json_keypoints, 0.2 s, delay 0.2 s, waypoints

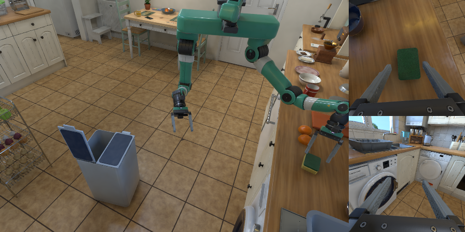R 405 -160 979, 95 24 -21, 25 -97 1, 80. L 468 490 976, 42 -22 -88, -47 -88 0, 80. Base. Camera 1162 -128 1720, -75 -8 -65, -14 99 4
{"right": {"points": [291.8, -188.2, 1004.4, 393.2, -111.1, 978.4, 417.7, -208.1, 979.1]}, "left": {"points": [417.6, 516.6, 1081.9, 444.5, 446.2, 975.9, 491.0, 534.7, 976.1]}, "base": [0.0, 0.0, 0.000]}

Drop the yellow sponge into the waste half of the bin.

{"right": {"points": [291.5, -188.5, 1004.8, 393.0, -111.4, 978.9, 417.5, -208.4, 979.5]}, "left": {"points": [429.2, 508.4, 1036.6, 464.9, 454.9, 930.9, 493.2, 507.9, 930.7]}, "base": [-0.1, -0.3, 0.000]}
